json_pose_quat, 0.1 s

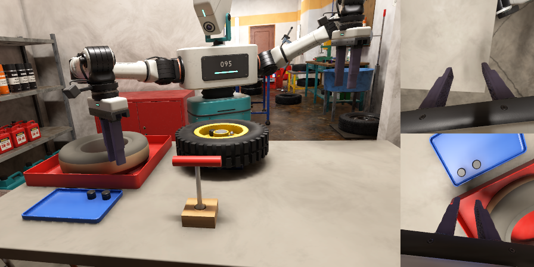R 456 -451 942, 0 1 -100, -88 -48 0, 31. L 468 282 1078, 0 0 -100, -97 25 0, 62. Base. Camera 1153 -409 1197, -92 26 -29, 29 96 -6
{"right": {"position": [0.456, -0.451, 0.942], "rotation": [0.005, -0.860, 0.510, 0.006], "gripper": 0.031}, "left": {"position": [0.468, 0.282, 1.078], "rotation": [0.000, 0.614, -0.789, 0.000], "gripper": 0.062}, "base": [0.000, 0.000, 0.000]}

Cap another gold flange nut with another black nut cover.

{"right": {"position": [0.474, -0.498, 0.924], "rotation": [0.003, -0.907, 0.421, 0.000]}, "left": {"position": [0.468, 0.283, 1.078], "rotation": [0.001, 0.614, -0.789, -0.001]}}
